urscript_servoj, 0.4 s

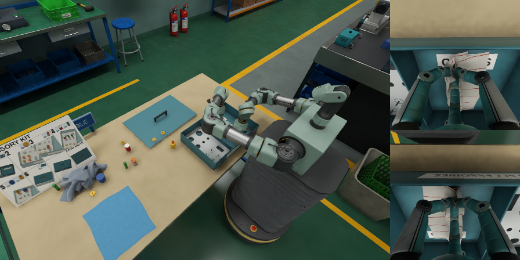R joints 72 3 -78 112 -154 135 174, 354 61 54, 0 0 -100, 49 87 0, 1, tips 0 -10 143, 6 5 143, -8 3 144. L joints 89 18 -94 84 -123 104 -26, 537 61 54, -1 0 -100, 50 -87 -1, 1, tips 0 7 145, 8 -8 144, -6 -4 146. Torso joints 301. Base. Camera -1 855 1062, 43 -47 -77, -69 -72 5
servoj([1.2628, 0.0511, -1.3641, 1.9537, -2.6819, 2.3601, 3.0382]) # right
rq_move(253) # right
set_thumb([0.000, -0.010, 0.143]) # right
set_index([0.006, 0.005, 0.143]) # right
set_middle([-0.008, 0.003, 0.144]) # right
servoj([1.5472, 0.3163, -1.6400, 1.4711, -2.1426, 1.8078, -0.4572]) # left
rq_move(254) # left
set_thumb([0.000, 0.007, 0.145]) # left
set_index([0.008, -0.008, 0.144]) # left
set_middle([-0.006, -0.004, 0.146]) # left
set_torso([0.301])
set_base([0.000, 0.000, 0.0000])

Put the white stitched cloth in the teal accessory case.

servoj([1.2293, 0.0063, -1.3874, 1.8983, -2.7163, 2.3335, 3.0412]) # right
rq_move(213) # right
set_thumb([0.000, 0.012, 0.129]) # right
set_index([-0.020, -0.012, 0.119]) # right
set_middle([0.021, -0.012, 0.119]) # right
servoj([1.5185, 0.3599, -1.6506, 1.4931, -2.1559, 1.7764, -0.4618]) # left
rq_move(196) # left
set_thumb([0.000, -0.019, 0.126]) # left
set_index([-0.021, 0.012, 0.118]) # left
set_middle([0.027, 0.015, 0.114]) # left
